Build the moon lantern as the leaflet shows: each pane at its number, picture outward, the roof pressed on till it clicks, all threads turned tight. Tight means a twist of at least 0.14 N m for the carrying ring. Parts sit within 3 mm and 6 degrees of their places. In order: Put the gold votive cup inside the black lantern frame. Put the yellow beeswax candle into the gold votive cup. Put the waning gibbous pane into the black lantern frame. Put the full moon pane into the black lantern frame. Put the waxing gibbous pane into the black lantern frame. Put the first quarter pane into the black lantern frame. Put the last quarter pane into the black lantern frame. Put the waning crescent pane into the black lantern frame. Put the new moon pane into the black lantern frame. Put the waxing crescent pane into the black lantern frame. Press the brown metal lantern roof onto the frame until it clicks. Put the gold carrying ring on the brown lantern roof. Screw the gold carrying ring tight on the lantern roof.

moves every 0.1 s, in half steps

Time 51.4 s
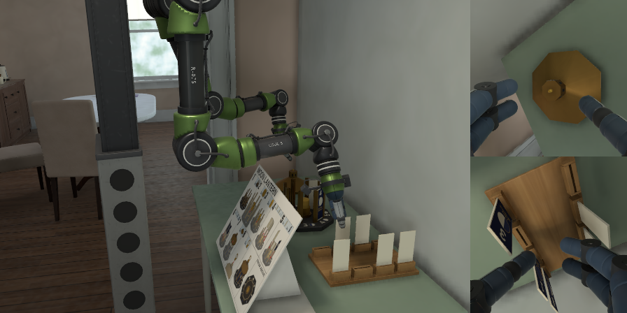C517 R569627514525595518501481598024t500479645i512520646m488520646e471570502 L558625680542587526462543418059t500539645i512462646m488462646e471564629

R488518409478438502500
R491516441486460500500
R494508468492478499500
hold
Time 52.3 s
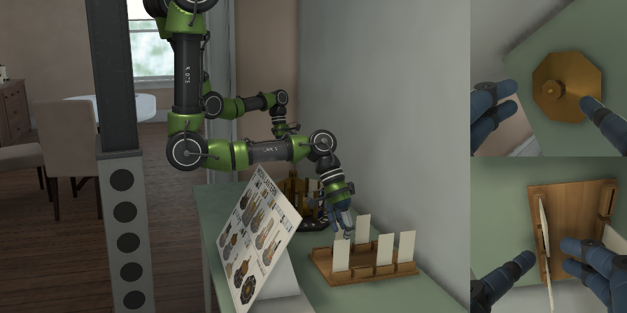C517 R568630504521597516478489597023t500480645i512519646m488520647e466569503 L558625680542587526462543418059t500539645i512462646m488462646e471564629

R498542504t500505500i500496500m500495500
R498548502t500505500i500496500m500495500
R498542500t500505500i500496500m500495500
Rt500505500i500496500m500495500
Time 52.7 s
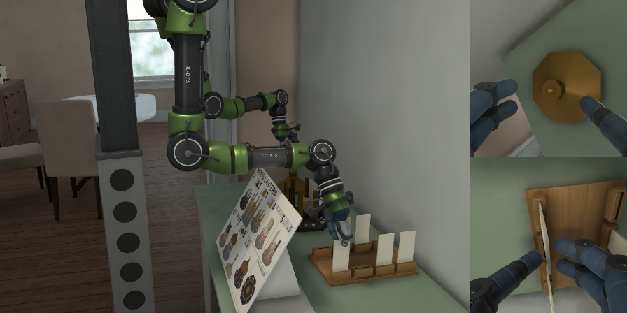C517 R568637505521596515479489597010t500486645i512514646m488513647e467569503 L558625680542587526462543418059t500539645i512462646m488462646e471564629

Rt500505500i500496500m500495500
Rt500505500i500496500m500495500
Rt500505500i500495500m500495500
Rt500502500i500495500m500495500
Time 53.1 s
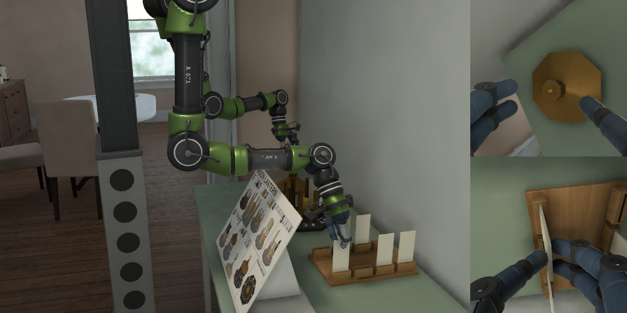C517 R567638505521596515479489597001t500491646i512510647m488509647e467569503 L558625680542587526462543418059t500539645i512462646m488462646e471564629

Rt500499500i500495500m500500499
Rt500505498i500498499m500496498
R500488500t500511495i500495497m500493497
R500464500t500517492i500492495m500489495
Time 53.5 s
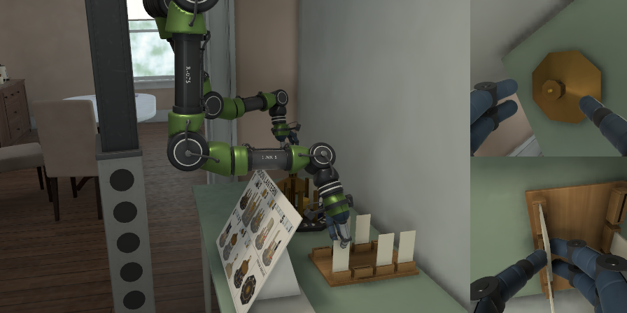C517 R567638505521596515479489597000t500492646i512508647m488508647e467569503 L558625680542587526462543418059t500539645i512462646m488462646e471564629

R500438500i500490495m500488495
R498422498
R494410503507508493500i500489495m500487494
R487402508520522480500
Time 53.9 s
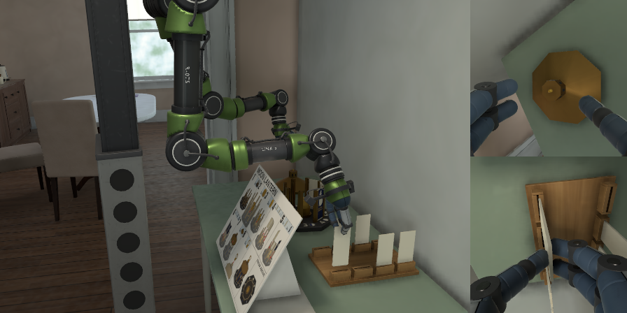C517 R568627505523596516479489597000t500493645i512508646m488508647e465569502 L558625680542587526462543418059t500539645i512462646m488462646e471564629

R482406518537542470500
R481422530552558464500
R485442542563572467500
R488458552567580472500
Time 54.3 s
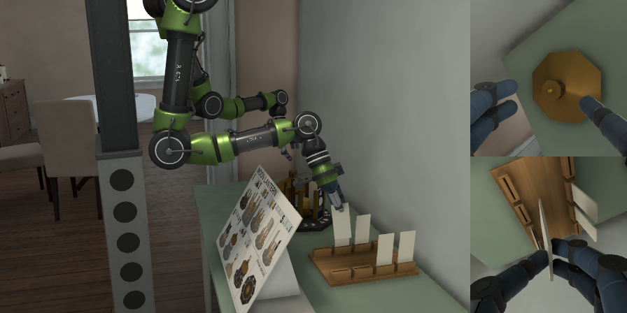C517 R566613510546584529503466594000t500493645i512508646m488508647e455567502 L558625680542587526462543418059t500539645i512462646m488462646e471564629

R493468561568584482500
R497474565566584493500
R502478568561584501500
R502482570555584508500
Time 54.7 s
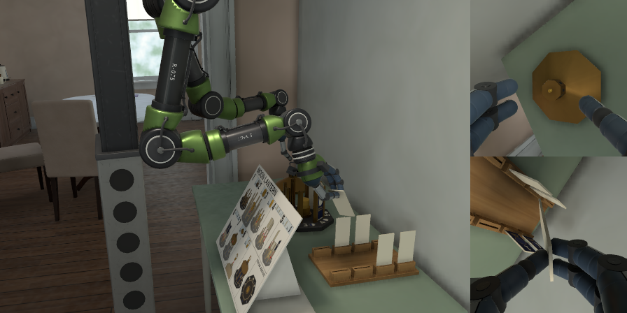C517 R566608520566569530539434564000t500493645i512508646m488508647e451566499 L558625680542587526462543418059t500539645i512462646m488462646e471564629

R502484572550582514500
R502484572546580519500
R502486574543580523500
R503486576539580526500
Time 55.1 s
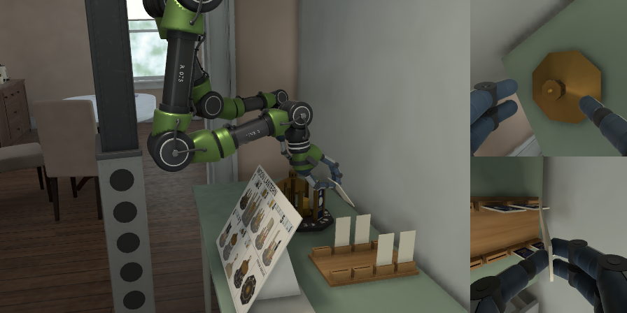C517 R566605532571569515566427519000t500493645i512508646m488508647e458568497 L558625680542587526462543418059t500539645i512462646m488462646e471564629

R503486578534580530500
R503486580530580535500
R504488584528580537500
R502488586525582539500
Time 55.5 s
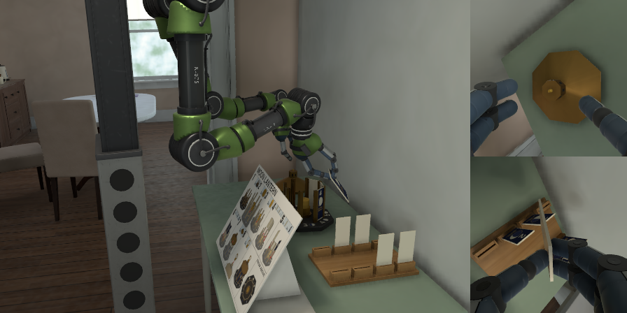C517 R567603545561580497576441473000t500493645i512508646m488508647e473570502 L558625680542587526462543418059t500539645i512462646m488462646e471564629

R502488590521582544500
R501488595520584548500
R497488601518586550500
R494490607514590553500
